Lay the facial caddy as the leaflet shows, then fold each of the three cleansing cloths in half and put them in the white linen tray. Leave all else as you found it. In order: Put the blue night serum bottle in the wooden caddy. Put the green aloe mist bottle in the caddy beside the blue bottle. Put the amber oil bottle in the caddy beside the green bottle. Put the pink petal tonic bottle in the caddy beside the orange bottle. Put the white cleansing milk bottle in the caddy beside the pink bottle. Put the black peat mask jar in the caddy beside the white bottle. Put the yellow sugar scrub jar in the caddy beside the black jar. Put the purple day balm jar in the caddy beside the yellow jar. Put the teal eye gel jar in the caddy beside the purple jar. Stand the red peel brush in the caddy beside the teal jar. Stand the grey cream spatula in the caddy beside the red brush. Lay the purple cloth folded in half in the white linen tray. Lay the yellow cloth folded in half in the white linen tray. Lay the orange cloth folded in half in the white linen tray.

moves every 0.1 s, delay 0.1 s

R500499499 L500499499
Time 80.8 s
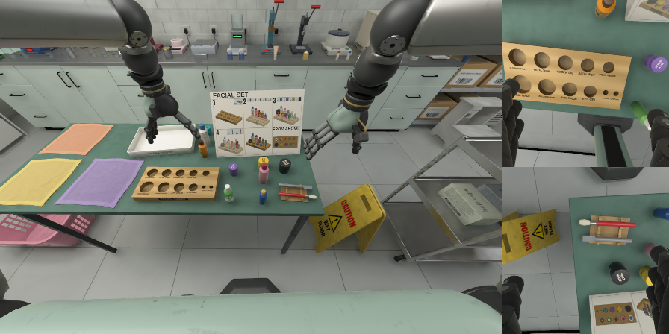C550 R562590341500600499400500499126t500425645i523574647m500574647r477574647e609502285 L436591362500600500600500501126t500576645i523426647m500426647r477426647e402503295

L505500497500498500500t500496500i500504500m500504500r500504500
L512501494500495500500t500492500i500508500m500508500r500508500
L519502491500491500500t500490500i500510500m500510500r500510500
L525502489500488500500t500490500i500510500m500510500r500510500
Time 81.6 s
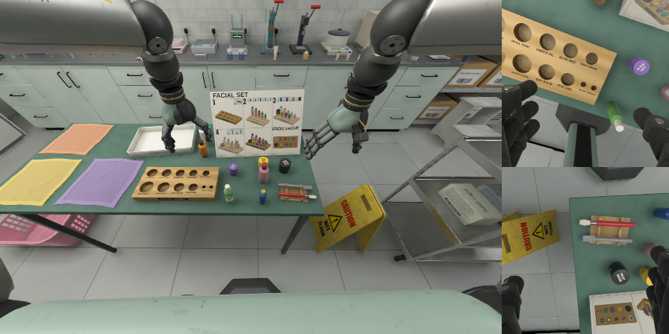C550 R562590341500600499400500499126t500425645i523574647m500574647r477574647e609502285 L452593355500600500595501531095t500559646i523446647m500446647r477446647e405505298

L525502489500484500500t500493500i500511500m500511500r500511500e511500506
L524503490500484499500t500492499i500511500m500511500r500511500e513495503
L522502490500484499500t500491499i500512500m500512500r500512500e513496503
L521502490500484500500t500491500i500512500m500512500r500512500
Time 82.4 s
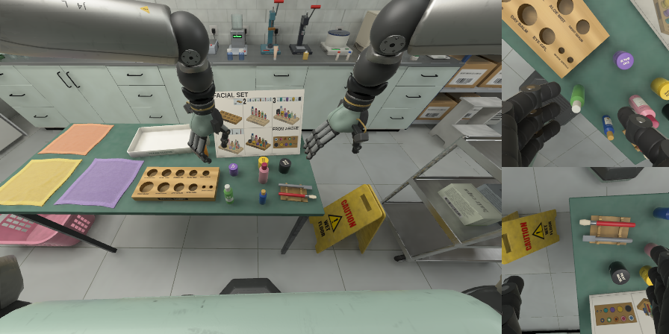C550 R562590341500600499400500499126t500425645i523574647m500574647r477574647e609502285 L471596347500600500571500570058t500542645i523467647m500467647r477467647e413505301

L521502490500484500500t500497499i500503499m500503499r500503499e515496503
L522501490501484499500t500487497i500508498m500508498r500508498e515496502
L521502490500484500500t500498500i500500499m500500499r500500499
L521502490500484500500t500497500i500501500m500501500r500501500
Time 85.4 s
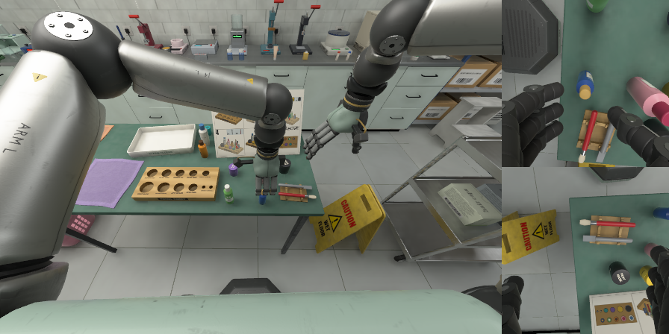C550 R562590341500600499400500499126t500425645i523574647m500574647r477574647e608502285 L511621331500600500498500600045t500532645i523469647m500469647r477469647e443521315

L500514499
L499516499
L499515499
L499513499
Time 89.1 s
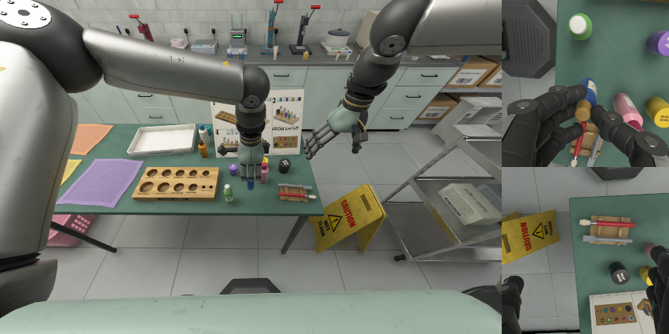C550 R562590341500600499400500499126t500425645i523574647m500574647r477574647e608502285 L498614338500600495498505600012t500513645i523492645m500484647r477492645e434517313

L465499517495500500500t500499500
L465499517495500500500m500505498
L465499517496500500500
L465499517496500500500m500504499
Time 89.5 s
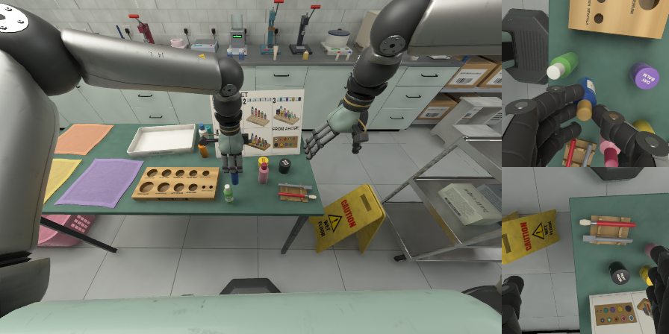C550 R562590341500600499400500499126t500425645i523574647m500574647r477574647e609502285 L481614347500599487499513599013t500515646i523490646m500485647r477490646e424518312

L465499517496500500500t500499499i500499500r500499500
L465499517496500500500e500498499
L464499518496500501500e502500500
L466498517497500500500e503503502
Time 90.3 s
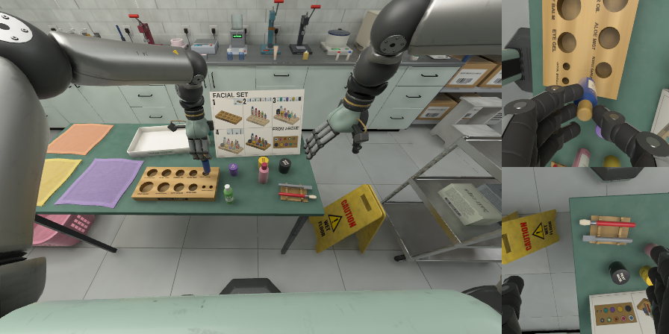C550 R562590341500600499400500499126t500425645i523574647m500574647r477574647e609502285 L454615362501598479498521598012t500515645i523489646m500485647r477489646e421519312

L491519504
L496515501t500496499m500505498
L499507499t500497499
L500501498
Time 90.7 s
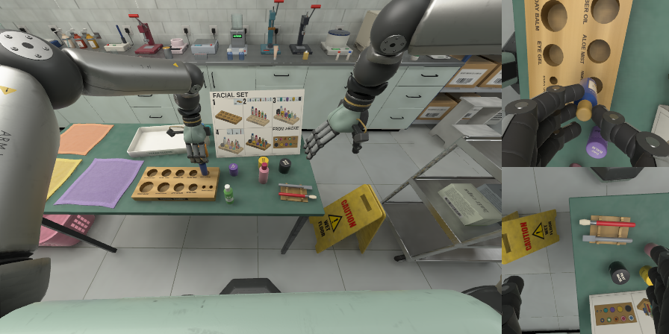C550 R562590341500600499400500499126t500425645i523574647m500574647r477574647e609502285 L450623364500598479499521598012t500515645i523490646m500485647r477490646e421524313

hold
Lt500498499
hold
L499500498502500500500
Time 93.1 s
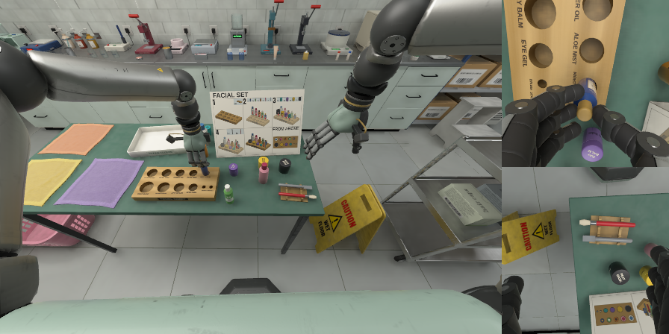C550 R562590341500600499400500499126t500425645i523574647m500574647r477574647e609502285 L451626363500600495498505600013t500515645i523490646m500485647r477490646e410523310

L500505499m500507498
L499506499
L499506499
L500505499t500496499m500506498
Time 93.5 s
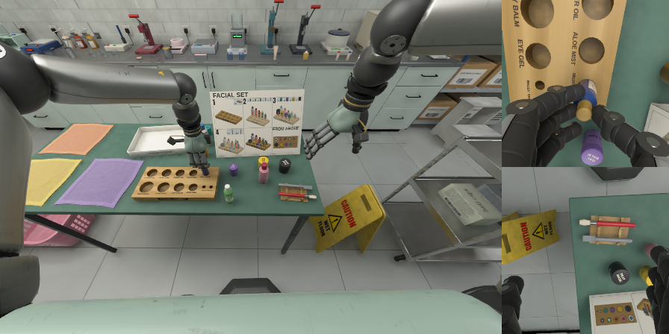C550 R562590341500600499400500499126t500425645i523574647m500574647r477574647e609502285 L451628363500600496498504600012t500514645i523490646m500485647r477490646e410525310

L500504499t500498499m500504499
Lt500499500m500502500
Lt500501500m500499500
L500500498i500499500r500499500
Lt500501500i500498500m500499500r500498500
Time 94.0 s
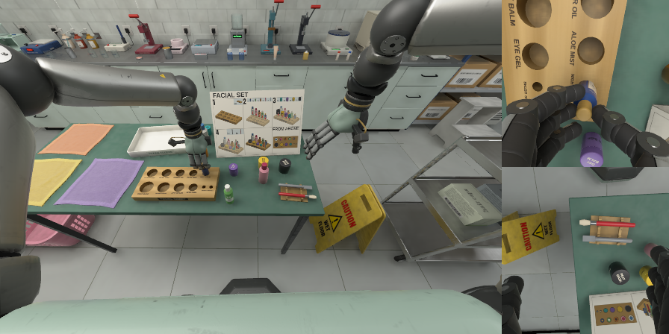C550 R562590341500600499400500499126t500425645i523574647m500574647r477574647e609502285 L451630363500600496498504600014t500515645i523490646m500484648r477490646e410526311

Lt500501500m500499500
Lt500503500i500496500m500497500r500496500
Lt500507499i500491500m500494499r500491500
Lt500510499i500488500m500492499r500488500
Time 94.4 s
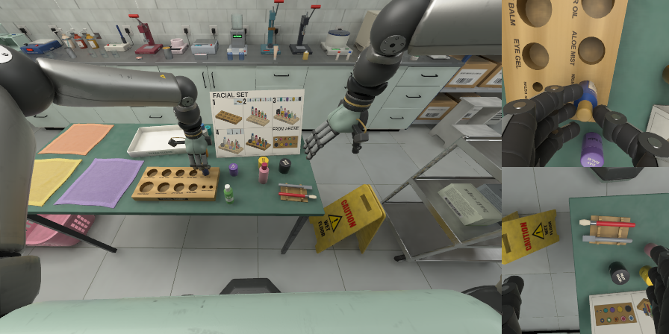C550 R562590341500600499400500499126t500425645i523574647m500574647r477574647e609502285 L451630363500600496498504600020t500518645i523486646m500481647r477486646e410526311

Lt500512500i500487501m500490500r500487501
Li500489501m500492500r500489501
hold
hold
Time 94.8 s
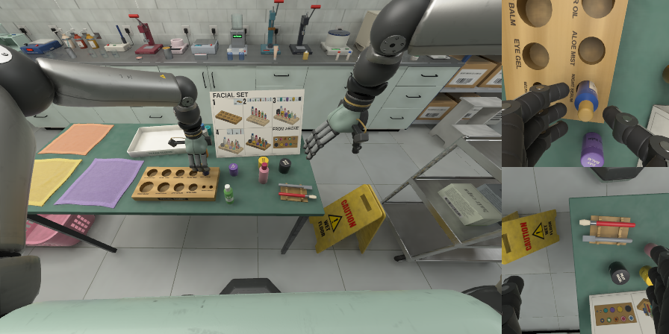C550 R562590341500600499400500499126t500425645i523574647m500574647r477574647e609502285 L451630363500600496498504600039t500528645i523474647m500472647r477474647e410526311

hold
Lt500501500
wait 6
L500491499
L500483499
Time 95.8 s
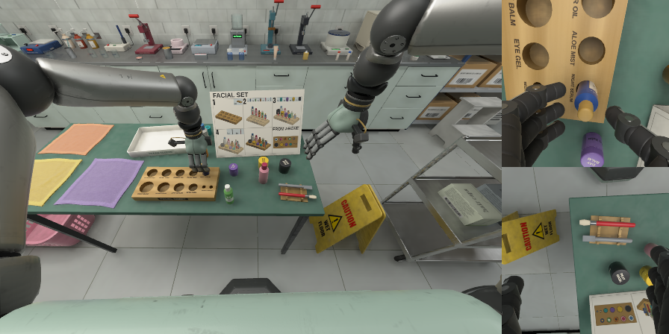C550 R562590341500600499400500499126t500425645i523574647m500574647r477574647e609502285 L451629363500600496498504600042t500530645i523471647m500471647r477471647e410526311

L500476498
L502471496
L509470489501500500500
L516475481
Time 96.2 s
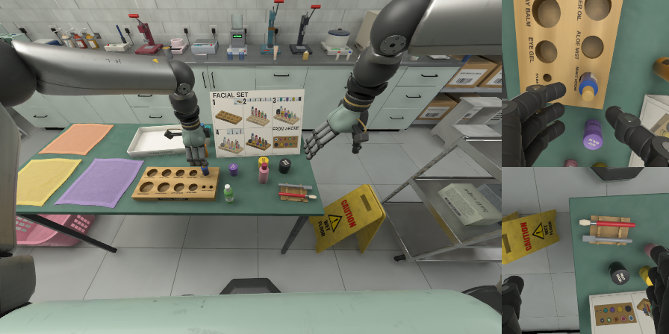C550 R562590341500600499400500499126t500425645i523574647m500574647r477574647e609502285 L452619362500600496498504600042t500530645i523471647m500471647r477471647e409521308

L523484474501500500500
L527494469501500500500
L528499467501500500500
L528499468501500500500
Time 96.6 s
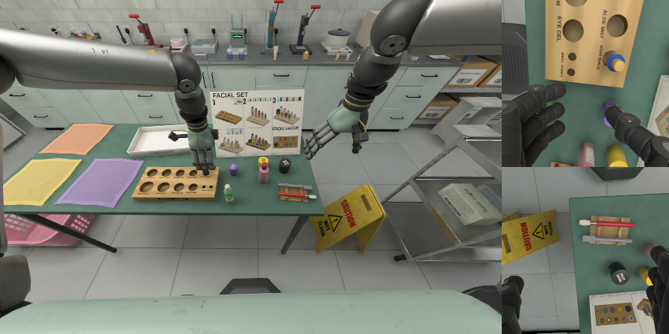C550 R562590341500600499400500499126t500425645i523574647m500574647r477574647e609502285 L462613351500600498498502600042t500530645i523471647m500471647r477471647e408516306

L527499469501500500500
L525500470501500500500
L522501475
L518503480
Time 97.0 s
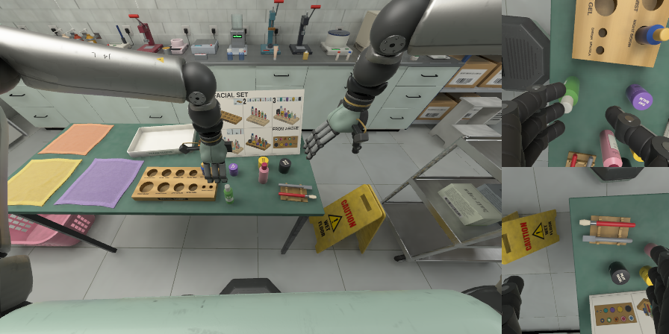C550 R562590341500600499400500499126t500425645i523574647m500574647r477574647e609502285 L474613338500600500498500600042t500530645i523471647m500471647r477471647e410516307

L512506485
L507508490
L503505495
hold
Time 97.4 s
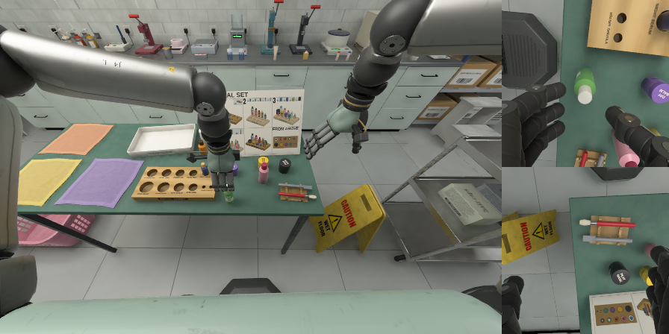C550 R562590341500600499400500499126t500425645i523574647m500574647r477574647e608502285 L479616332500600500498500600042t500530645i523471647m500471647r477471647e413517309

hold
L499503499
L499508499
L499512499
L499514499
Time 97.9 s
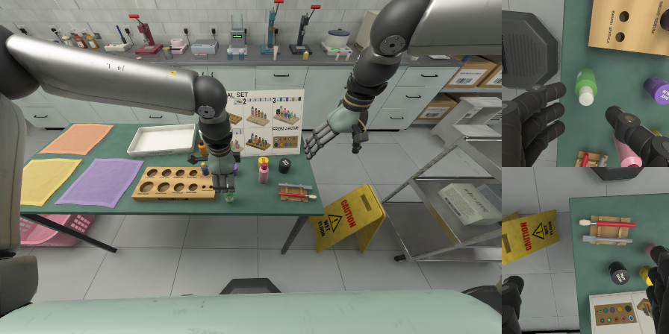C550 R562590341500600499400500499126t500425645i523574647m500574647r477574647e609502285 L479618332500600500498500600042t500530645i523471647m500471647r477471647e413518309

L499514499
L499512499e503505503
L499510499
L499507499
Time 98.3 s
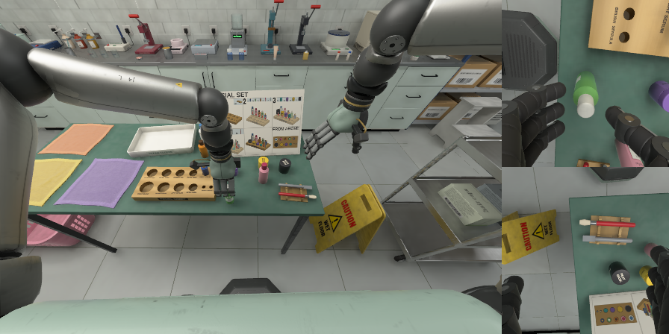C550 R562590341500600499400500499126t500425645i523574647m500574647r477574647e609502285 L479624332500600500498500600042t500530645i523471647m500471647r477471647e414521311

hold
L500500499
Lt500498500i500502500m500502500r500502500
Lt500495500i500506500m500506500r500506500
Lt500491500i500509500m500509500r500509500
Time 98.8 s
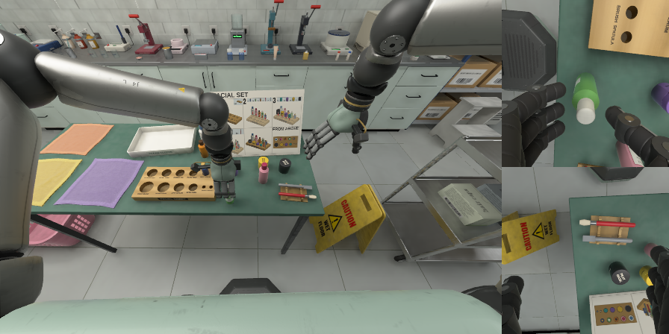C550 R562590341500600499400500499126t500425645i523574647m500574647r477574647e609502285 L479626332500600500498500600042t500530645i523472647m500471647r477472647e415522311

Lt500489500i500511500m500511500r500511500
Lt500490500i500506500m500506500r500506500
Lt500495500i500506500m500506500r500506500
Lt500499500i500501500m500502500r500501500
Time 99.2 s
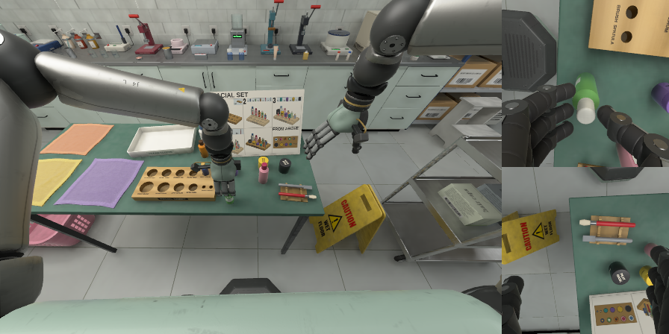C550 R562590341500600499400500499126t500425645i523574647m500574647r477574647e609502285 L479626332500600500498500600022t500520645i523482647m500481647r477482647e415522311

Lt500496499i500504499m500504499r500504499
Lt500491497i500506498m500506498r500506498
Lt500487495i500508497m500508497r500508497
Li500505498r500505498
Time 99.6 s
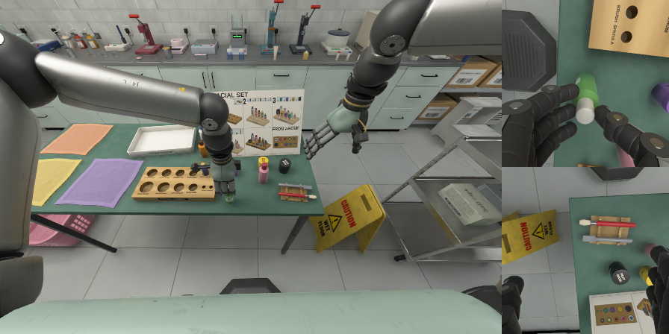C550 R562590341500600499400500499126t500425645i523574647m500574647r477574647e609502285 L479626332500600500498500600016t500517645i523486646m500483647r477486646e415522311

Lt500492497m500509497
Lt500495498m500508498
L499498499t500497499i500499501m500508498r500499501
L499491499
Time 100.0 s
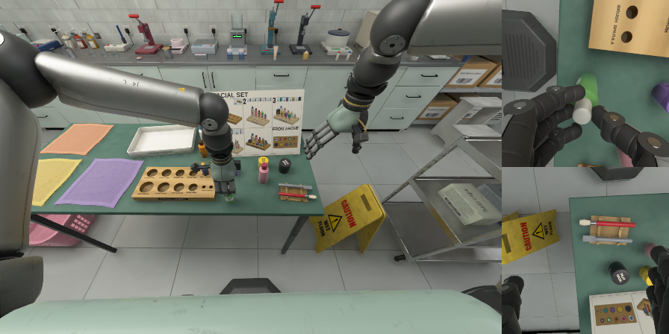C550 R562590341500600499400500499126t500425645i523574647m500574647r477574647e609502285 L479626332500600500498500600014t500514644i523491644m500482647r477491644e415522311

L499483499t500498499m500509497
L498475499m500507498
L495471500t500499500i500499501r500499501
L485474505
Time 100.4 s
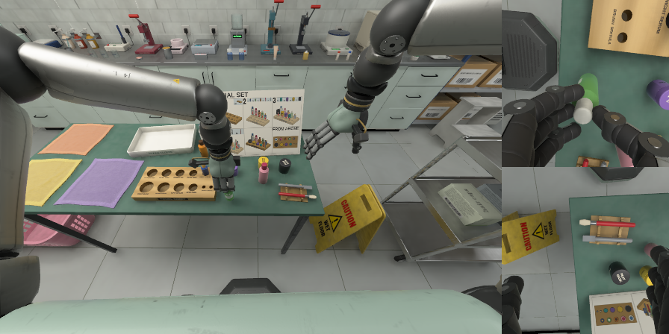C550 R562590341500600499400500499126t500425645i523574647m500574647r477574647e609502285 L478620332500600500498500600015t500515644i523489645m500482647r477489645e413519309

L474480509m500507498
L467488511499500500500m500505499
L465496512t500498500i500499500r500499500e481498490
L464500513499500500500t500499500m500504499e482500491
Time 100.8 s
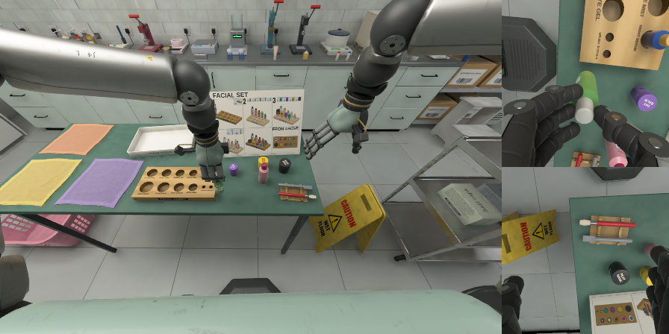C550 R562590341500600499400500499126t500425645i523574647m500574647r477574647e609502285 L469611336500600499498501600015t500516645i523488646m500483647r477488646e406515305

L465499513499500500500e483501491
L465499513i500499500r500499500
L464499514499500500500t500499499m500503499
L465500516
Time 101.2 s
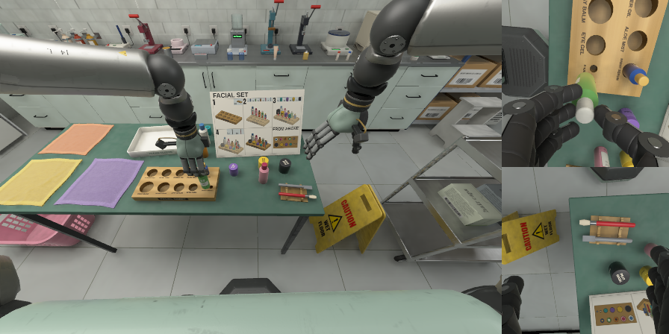C550 R562590341500600499400500499126t500425645i523574647m500574647r477574647e609502285 L454611342500600498498502600016t500517645i523488646m500483647r477488646e397515300

L469500519
L476501524500500501500
L483502529t500497499m500504498
L489505528t500496499i500501500r500501500
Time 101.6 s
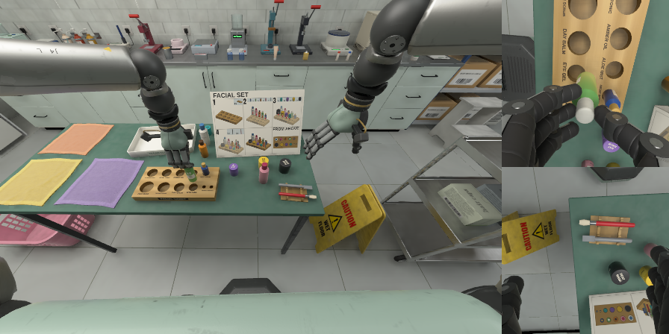C550 R562590341500600499400500499126t500425645i523574647m500574647r477574647e609502285 L441612352500600497498503600016t500517645i523487646m500483647r477487646e395517299

L493508524t500495499m500505499
L496511514m500505499
L498510507t500496499
L499506502t500498499m500505498
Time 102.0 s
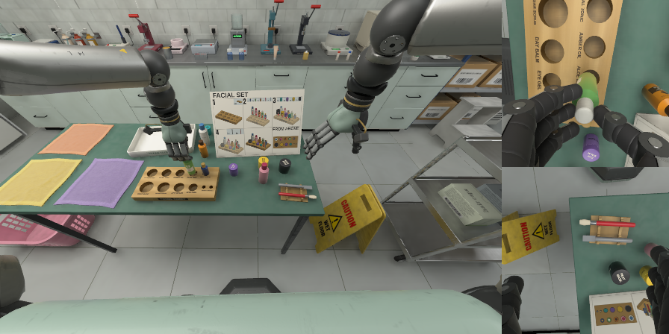C550 R562590341500600499400500499126t500425645i523574647m500574647r477574647e609502285 L437616362500600496498504600015t500516645i523488646m500483647r477488646e399520303

L500501499
Lt500499500m500504499
Lt500499500i500499500r500499500
L500499499t500499500
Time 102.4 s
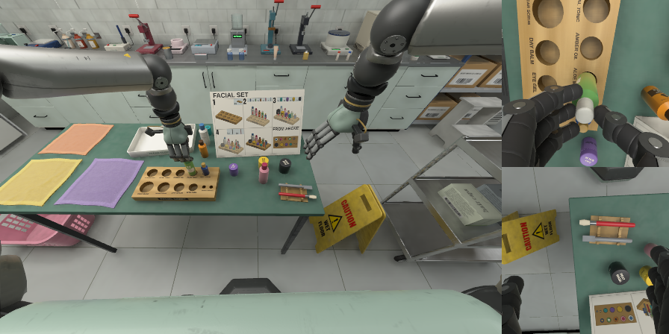C550 R562590341500600499400500499126t500425645i523574647m500574647r477574647e609502285 L437617363500600497498503600016t500517645i523488646m500483647r477488646e400521304

Lm500503499
L501499499
L501501499
L500502499
